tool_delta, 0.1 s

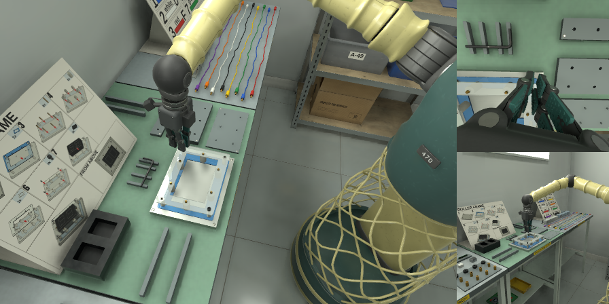R -99 642 552, 0 100 -1, 47 0 88, 8. Base. Camera 1568, 5 77 63, 100 -6 0

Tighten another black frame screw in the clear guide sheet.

R499505499499500550492 B500500500
